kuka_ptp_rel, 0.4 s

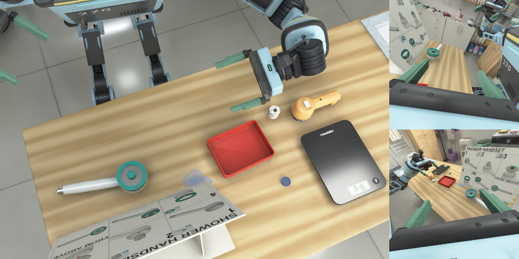R joints 86 65 -4 142 -77 69 19, 384 -191 326, 53 75 -39, 82 -57 1, 110. L joints 69 55 -13 105 -50 78 -46, 481 238 205, 3 -97 -25, -99 -6 11, 110. Torso joints 316. Base. Camera 901 16 997, -38 13 -92, 24 97 4

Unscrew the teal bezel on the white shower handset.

R: PTP_REL {A1 -0.09, A2 0.07, A3 0.17, A4 0.06, A5 0.09, A6 -0.02, A7 0.01}
L: PTP_REL {A1 -0.20, A2 0.12, A3 0.13, A4 0.26, A5 0.05, A6 -0.12, A7 0.03}
SET_base({forward 28.9, left -27.4, turn_left 2.47})
